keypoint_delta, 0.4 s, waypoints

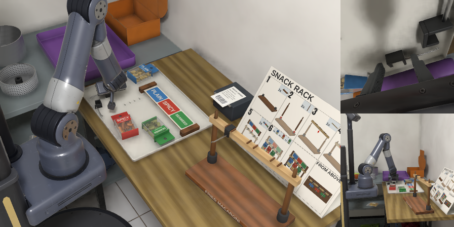R -254 1096 1366, -25 74 62, -93 0 -37, 53. Base. Camera 1121, 0 67 75, 100 0 0

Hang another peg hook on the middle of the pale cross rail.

R499500501475500489525500509
